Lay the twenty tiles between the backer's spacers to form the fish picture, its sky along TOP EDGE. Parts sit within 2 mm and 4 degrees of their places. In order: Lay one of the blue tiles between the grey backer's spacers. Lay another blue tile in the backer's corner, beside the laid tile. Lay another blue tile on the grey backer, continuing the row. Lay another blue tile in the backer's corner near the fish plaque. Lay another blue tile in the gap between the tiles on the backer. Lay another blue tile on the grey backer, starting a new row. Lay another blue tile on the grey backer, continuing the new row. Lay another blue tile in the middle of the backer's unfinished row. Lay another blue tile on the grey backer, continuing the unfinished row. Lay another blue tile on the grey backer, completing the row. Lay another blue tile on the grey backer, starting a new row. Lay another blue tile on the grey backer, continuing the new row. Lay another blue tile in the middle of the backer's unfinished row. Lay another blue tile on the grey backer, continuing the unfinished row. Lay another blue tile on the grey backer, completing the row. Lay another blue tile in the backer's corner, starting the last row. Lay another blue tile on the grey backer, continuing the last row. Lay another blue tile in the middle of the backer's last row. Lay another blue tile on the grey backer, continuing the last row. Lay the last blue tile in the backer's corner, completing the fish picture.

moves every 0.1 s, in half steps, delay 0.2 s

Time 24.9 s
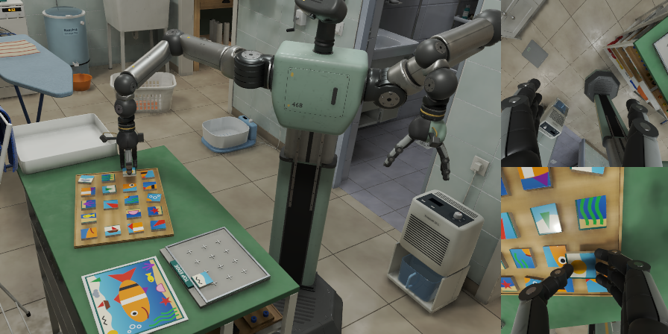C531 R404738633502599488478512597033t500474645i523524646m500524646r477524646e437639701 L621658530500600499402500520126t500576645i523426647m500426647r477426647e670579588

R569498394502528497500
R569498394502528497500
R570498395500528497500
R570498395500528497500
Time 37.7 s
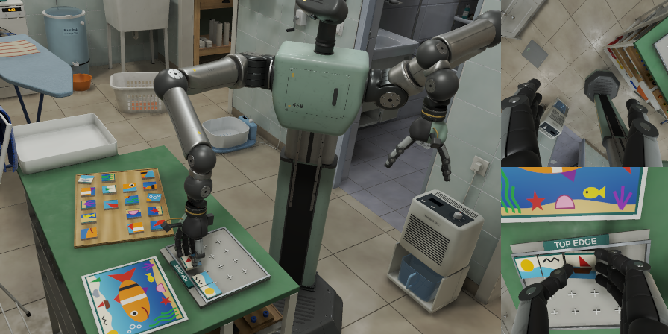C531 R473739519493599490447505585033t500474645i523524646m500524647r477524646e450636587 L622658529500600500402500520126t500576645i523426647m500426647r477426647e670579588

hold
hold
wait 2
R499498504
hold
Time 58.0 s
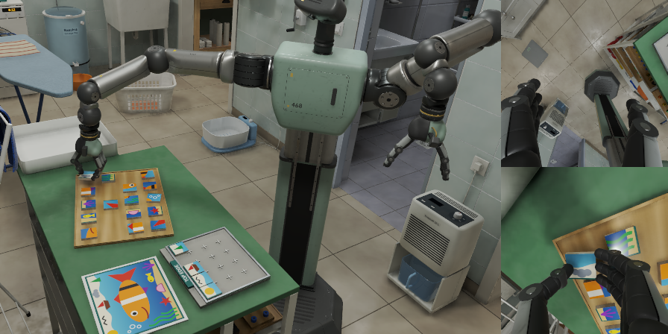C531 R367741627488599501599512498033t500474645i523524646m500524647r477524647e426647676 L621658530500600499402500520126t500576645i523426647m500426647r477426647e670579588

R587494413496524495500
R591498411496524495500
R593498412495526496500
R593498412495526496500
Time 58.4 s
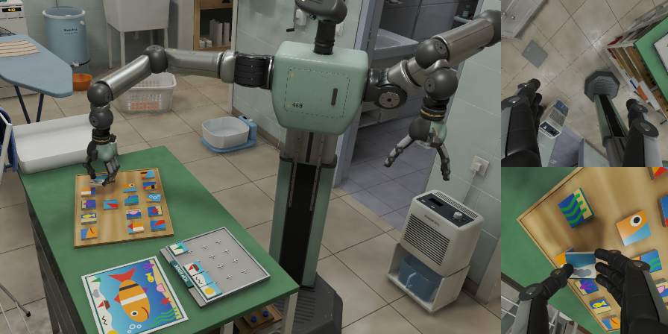C531 R385735609490600501598510481033t500474645i523524646m500524647r477524647e424646671 L621658529500600499402500520126t500576645i523426647m500426647r477426647e670579588

R593498412495526496500
R593498412495524496500e493484427
R593498412495524496500e498482420
R592498409494526498500e503482414
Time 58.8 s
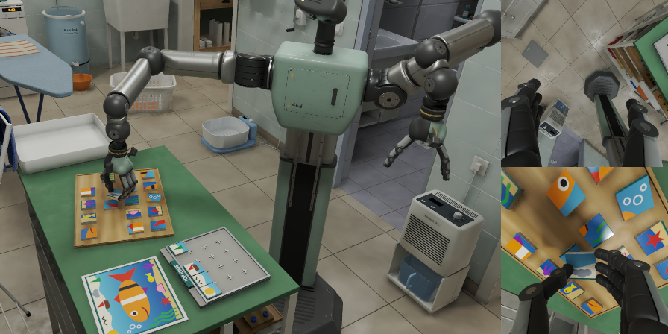C531 R405736589493600499592507462033t500474645i523524646m500524647r477524647e422644658 L621658530500600499402500520126t500576645i523426647m500426647r477426647e670579588

R590498413494526498500e507486412
R591496411494526498500e512488409
R593498412494526498500e521490400
R593496412494524498500
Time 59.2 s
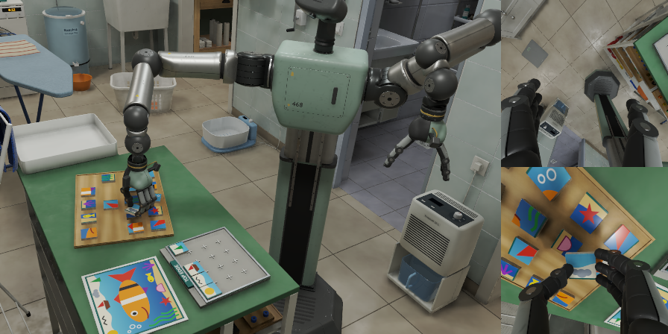C531 R422736572494600497585504447033t500474645i523524646m500524647r477524647e423640640 L621658529500600500402500520126t500576645i523426647m500426647r477426647e670578588

R591498414494524498500
R590502413494526498500
R590504413494526501500
R585508419494522501500
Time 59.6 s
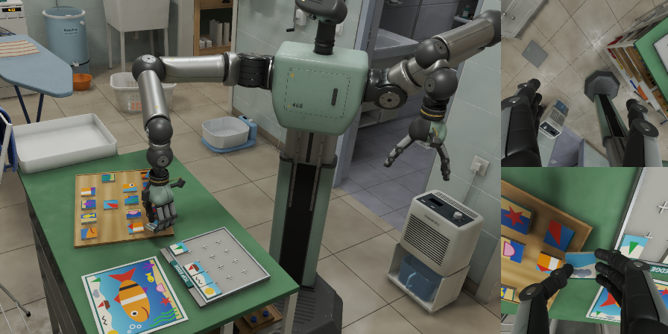C531 R445736550495600494572500431033t500474645i523524646m500524647r477524647e428638619 L621658529500600499402500520126t500576645i523426647m500426647r477426647e670579588

R575510429494520501500e551510421
R557510448496516499500e541506440
R538506466496510499500e529506462
R521504483e517502478
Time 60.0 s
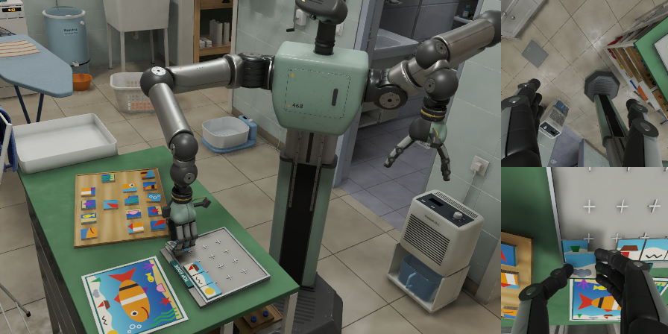C531 R461738533494599492560497420033t500474645i523524646m500524647r477524647e439640600 L622658529500600500402500520126t500576645i523426647m500426647r477426647e670579588

R508502493498502499500e509504489
hold
hold
hold
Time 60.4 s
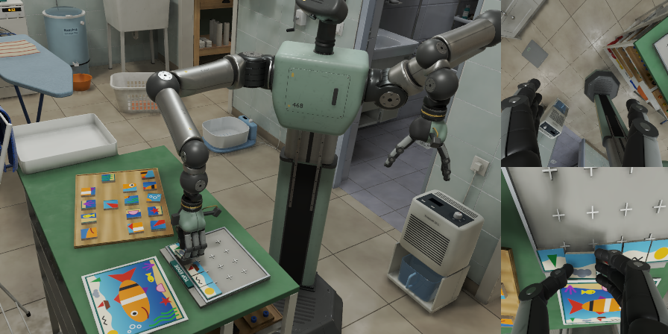C531 R469739526493599490555496416033t500474645i523524646m500524647r477524647e443641594 L622658529500600500402500520126t500576645i523426647m500426647r477426647e670579588

hold
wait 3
R499498504
hold
hold
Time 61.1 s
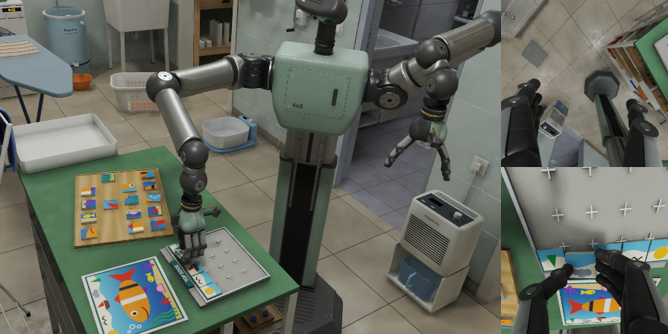C531 R469739526494599490554495416033t500474645i523524646m500524647r477524647e443641594 L622658529500600500402500520126t500576645i523426647m500426647r477426647e670579588

hold
R502508501
R502516501499502502500
R502518501
R500512503r500493498
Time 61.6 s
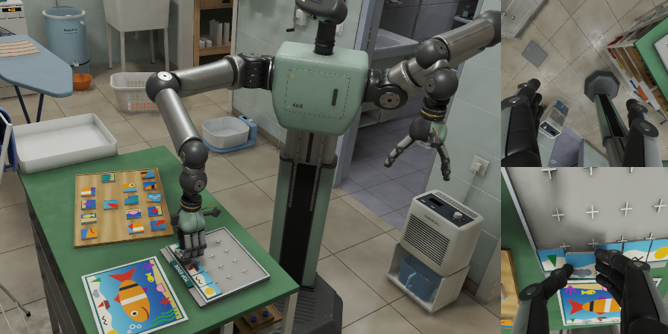C531 R469740526494599490554495416033t500474645i523524646m500524647r477524647e443642594 L622658529500600500402500520126t500576645i523426647m500426647r477426647e670579588

R501506506498500499500
R500502507
R501500508
Rt500511497i500496499m500495499r500495499
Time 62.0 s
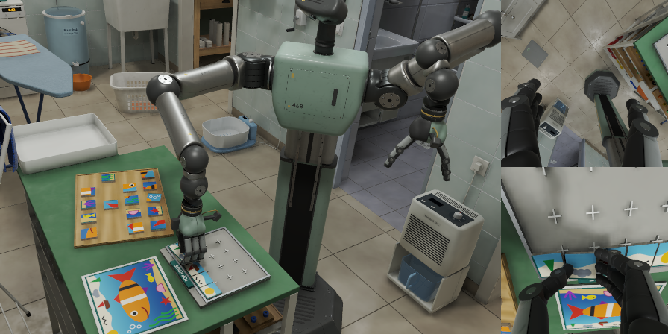C531 R469743526494599490554495416033t500474645i523524646m500524647r477524647e443643594 L622658529500600500402500520126t500576645i523426647m500426647r477426647e670579588

R502498504t500504499i500499500m500498500r500498500
Rt500499500i500501500m500501500r500501500
hold
Rt500499500i500501500m500501500r500501500
